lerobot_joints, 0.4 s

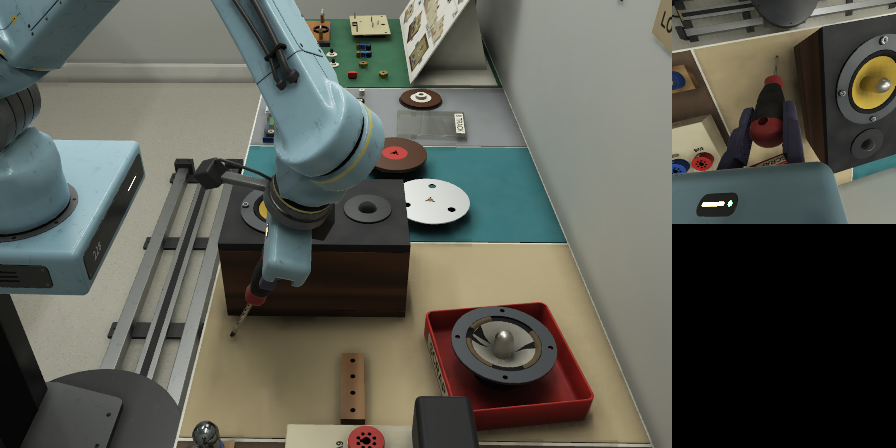R joints 7 43 -34 93 -7 92 -81, 472 -222 165, -36 23 -90, -4 97 26, 31. Torso joints 521. Base. Camera 570 -805 641, -3 80 -60, 100 4 -1
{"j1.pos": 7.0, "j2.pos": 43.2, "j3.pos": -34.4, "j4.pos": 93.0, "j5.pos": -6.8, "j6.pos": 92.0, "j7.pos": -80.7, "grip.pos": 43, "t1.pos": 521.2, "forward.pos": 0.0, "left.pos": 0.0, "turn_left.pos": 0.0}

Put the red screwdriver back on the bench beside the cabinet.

{"j1.pos": 7.4, "j2.pos": 46.4, "j3.pos": -31.9, "j4.pos": 90.6, "j5.pos": 4.0, "j6.pos": 83.8, "j7.pos": -77.5, "grip.pos": 0, "t1.pos": 520.7, "forward.pos": 0.0, "left.pos": 0.2, "turn_left.pos": 0.0}
